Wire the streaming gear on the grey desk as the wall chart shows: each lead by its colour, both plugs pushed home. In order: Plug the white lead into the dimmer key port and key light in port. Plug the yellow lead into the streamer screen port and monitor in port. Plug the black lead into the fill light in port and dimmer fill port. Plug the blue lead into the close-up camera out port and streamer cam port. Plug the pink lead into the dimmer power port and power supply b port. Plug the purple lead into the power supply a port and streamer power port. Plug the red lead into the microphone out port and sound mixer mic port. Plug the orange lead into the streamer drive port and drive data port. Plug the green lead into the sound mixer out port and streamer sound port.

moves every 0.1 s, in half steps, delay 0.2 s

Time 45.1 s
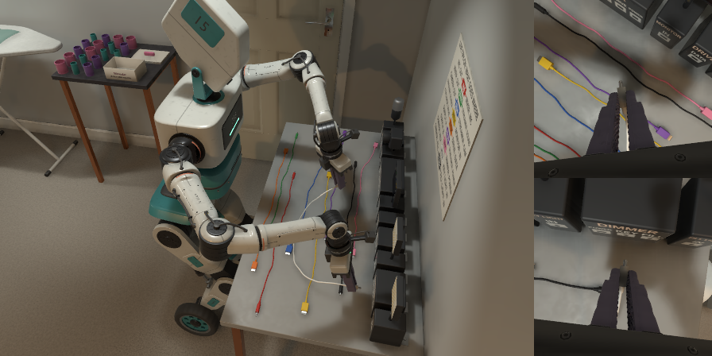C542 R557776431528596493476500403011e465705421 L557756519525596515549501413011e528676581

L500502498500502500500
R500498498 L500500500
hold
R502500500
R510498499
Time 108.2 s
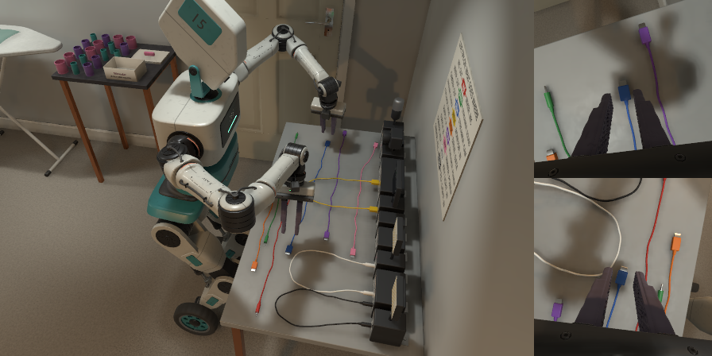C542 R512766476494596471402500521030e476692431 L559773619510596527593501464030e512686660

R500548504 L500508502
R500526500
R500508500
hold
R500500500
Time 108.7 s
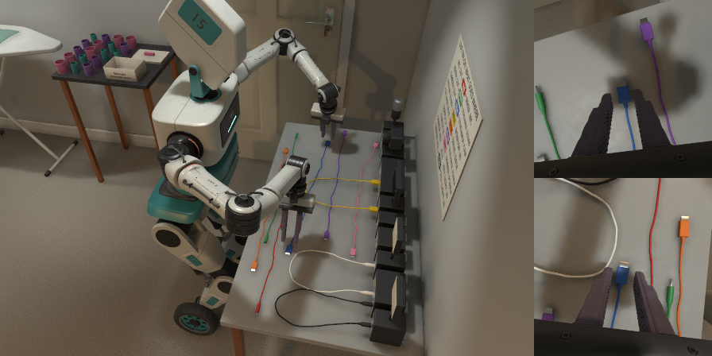C542 R512778477492596472404500528030e480697434 L559778619510596527593500464030e513690660

R500502500 L500502500
R500518502500504500500 L500516500
R500532504500508500500 L502532502500500498500
R502538502500506498500 L502538502
R502536502502504498500 L500536502
R500532502 L500532500
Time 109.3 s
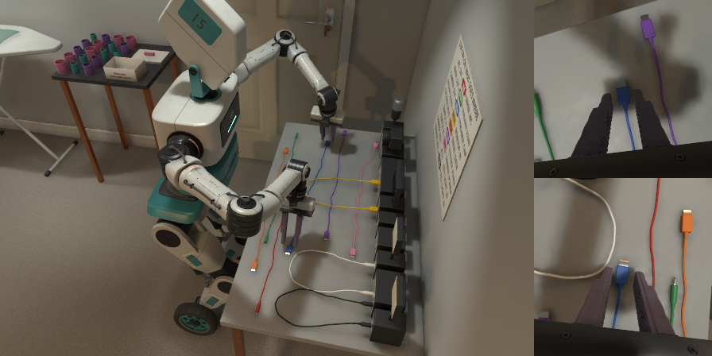C542 R512783478491596472405500531030e481699434 L559783619511596527593500464030e513692660

R500526500 L502526500
R500514500 L500516500
R500504500
R500502502500500500500
R500502500500500500470 L498502500500500500470
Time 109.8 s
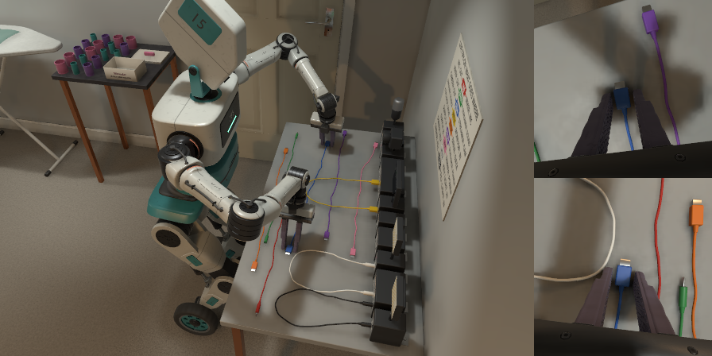C542 R512789478491596473405500532030e481703434 L560789620511596527593499464030e515694659

hold
hold
hold
hold
hold
hold
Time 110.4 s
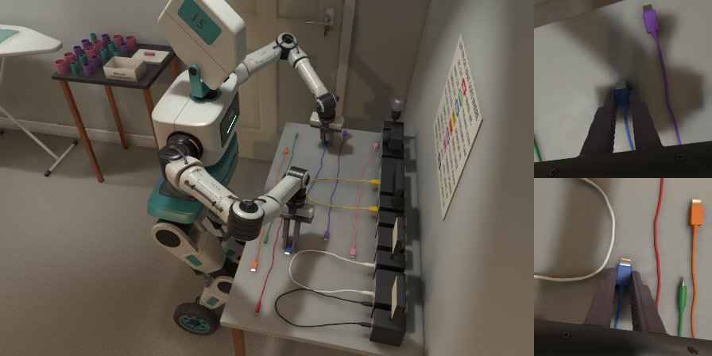C542 R512789478491596473405500532019e481703434 L559789620511595528593500464019e515694659

hold
R502486504 L499478492500502500500
R503470510500498500500 L494450483500504500500
R505458513500496500500 L486432481500504500500
R505456513500496500500 L482426482500506500500
R505452515500494500500 L473418485500508500500e481468512
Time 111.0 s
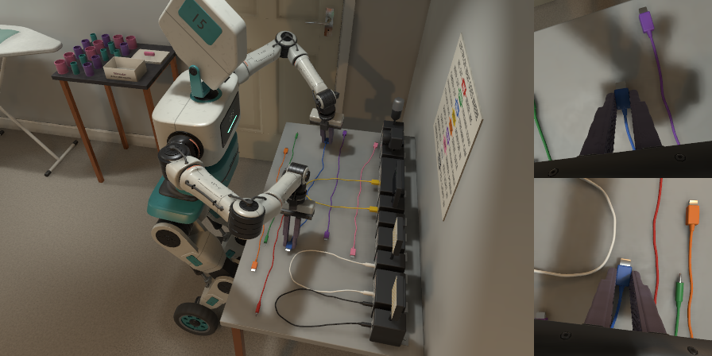C542 R512785479491596473405500531019e481702435 L558782617512596527593499462019e514693659

R503448514498490500500 L465412489500512502500e477466514
R503442512498486500500 L459408492500514502500e472470517
R503438512500482502500 L459410492502516502500
R501436512500480502500 L467416487502522502500
R503436512500478500500 L477426484502530502500
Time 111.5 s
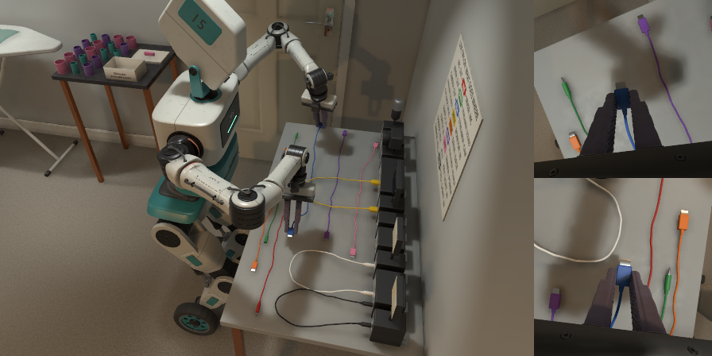C542 R513770483494596472402501522019e483695436 L549758614515596525588499452019e508685664

R505436515500476500500e499464508 L492448483502534502500
R506438519500476502500e500448516 L502468482500534500500
R512444525500478502500e504442524 L512482481500536500500
R515450532500478500500 L516490481500536500500
R522456540500476500500 L520496482500534500500
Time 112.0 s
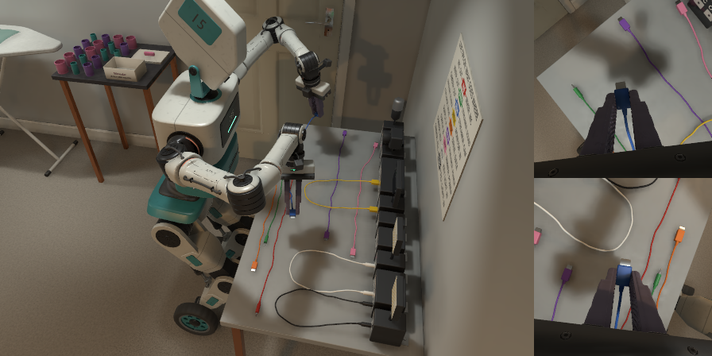C542 R515753488500596471400500500019e482684439 L546743609522595520570499428019e504680665

R527464549500476500500e520466542 L524500480500534500500
R533474555500478500500e519460550 L530508479500536500500
R535484556500480500500e523474552 L536516477500536500500
R539494554500480498500 L544526476500534500500
R545500553500480498500 L553534473498534498500e517506486
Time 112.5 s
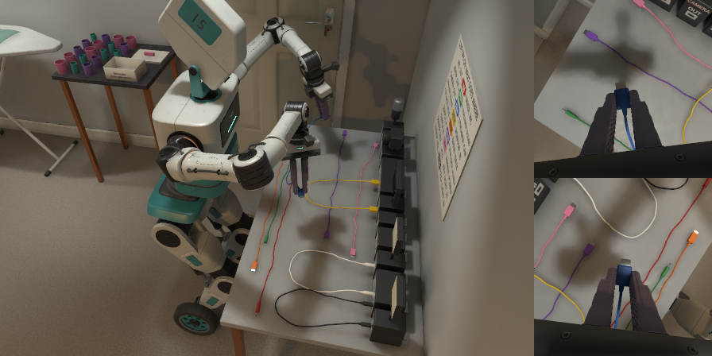C542 R522742500506596471402500478019e487674449 L553743604527596513542500409019e505681665

R550506549500480500500 L561544472498532498500e522508482
R552514545502478500500 L567550472500532498500e528512477
R555522537502478498500 L569554471500532500500
R557524534500478498500 L571556471498532500500
R557528530500478498500 L571558471498530498500
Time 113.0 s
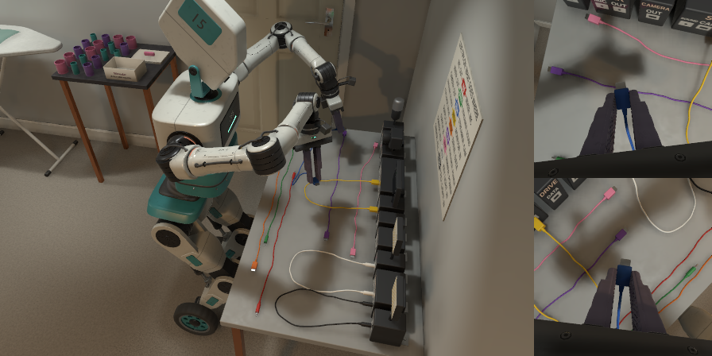C542 R535744514511596474409499459019e495674463 L569754596529596504511501401019e511683659

R558530526500478498500 L571556471498530498500
R556532521500480498500 L569554472500528498500
R556534520500480498500 L565552476500524498500
R553530517500482498500 L554548481498516498500
R545526514502484498500 L544542486498508498500
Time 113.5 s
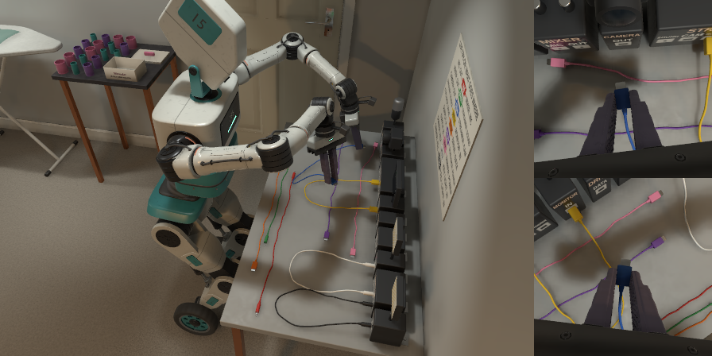C542 R551752521517596476419499442019e500680472 L588770588528596496483501401019e521690649

R535520511502488498500 L533534489
R523516508500490500500 L525528492
R512508505 L514516497
R504502502
hold
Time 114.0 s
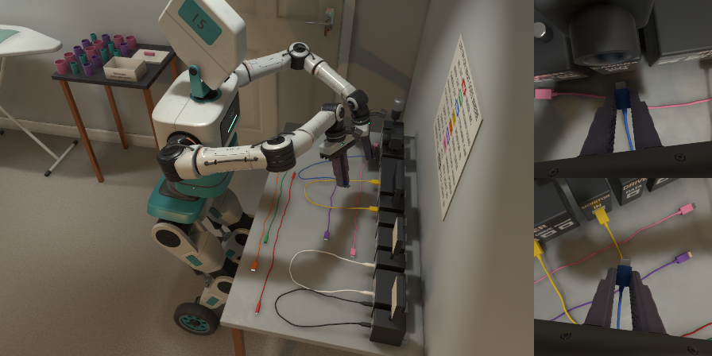C542 R561758524519596479427500432019e503686478 L598780585529596493477500403019e526696641

hold
L508502499
L516502498
L518502496
L517500496
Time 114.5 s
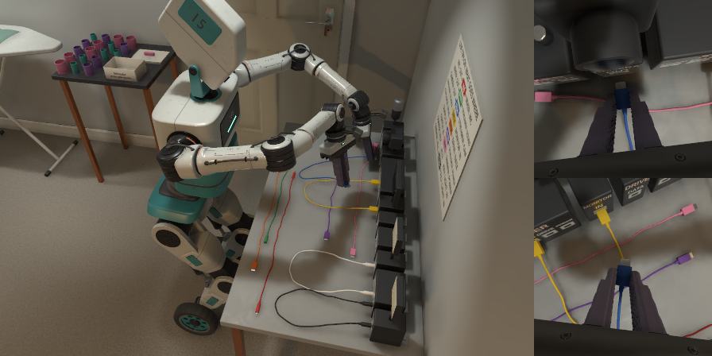C542 R561758524520596479427500432019e503686479 L599780585529595493477500403019e527697640

L515500495
L514500497
L517500496500500498500
L525500494500500496500
L529500493499500494500
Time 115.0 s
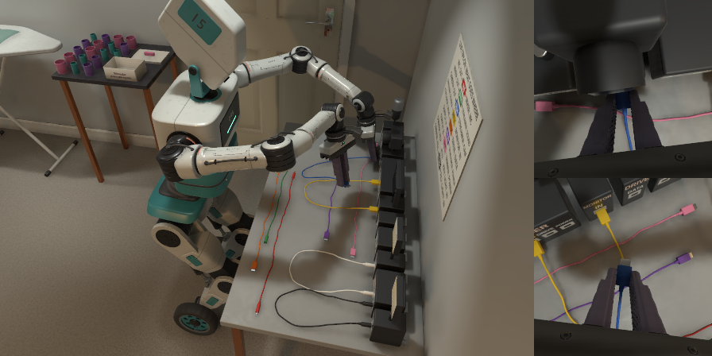C542 R561758524520596479427500432019e503686479 L603780584528596493477500403019e528698636

L533500493497500492500
hold
R504504498500500500500 Le503496494
R504504498 L516500498499500494500
L506500499
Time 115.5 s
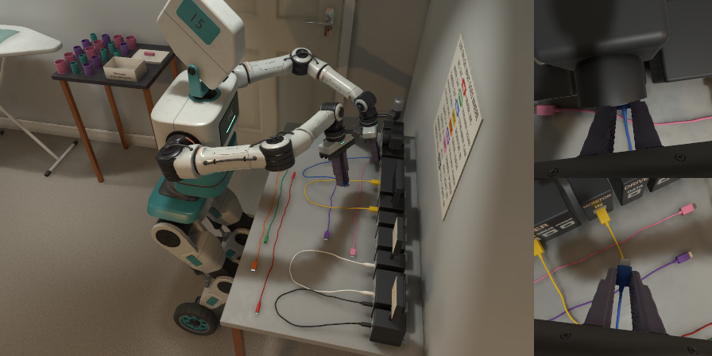C542 R560758525520596479427500432019e503686479 L604780584528596494477500403019e529699634

L502500500498500496500
L498500500
L498498500500500500500
hold
hold
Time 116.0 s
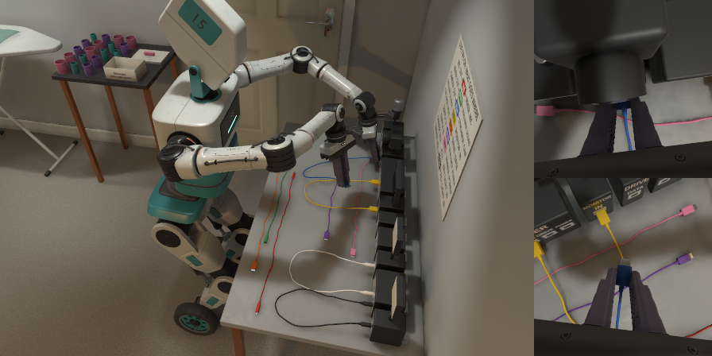C542 R561758524520596479426500432019e503686478 L604781584529595493477500403019e529697635

L498500500500500500510
L498500500500500500507
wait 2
L500494500
L496476502
L488454503500498500500
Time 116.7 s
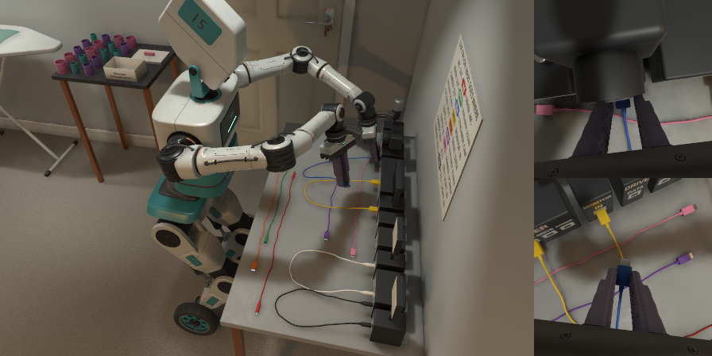C542 R561758524520596479427500432019e503686478 L604780584529596494477500403026e529697635

L469444509500490500500
L450444513500482502500
L434454520500474502500
L421466523500470500503
L415472524500466502500e470472541
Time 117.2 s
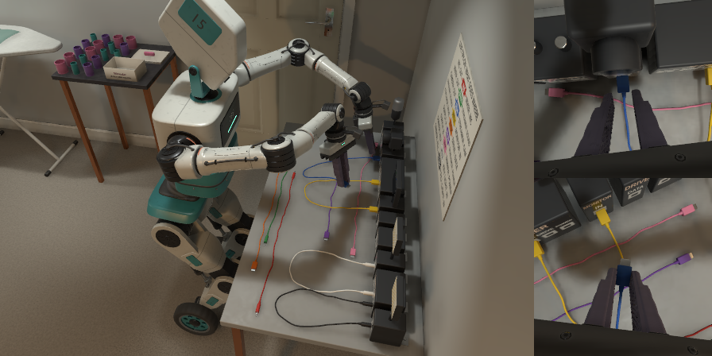C542 R561758524520596479427500432019e503686478 L597769585529595496484500401026e526691641

L415472522500466502500e470472535
L415470522500466502500
L415470524502466502500
L417472524502466502500
L417472522500466502500
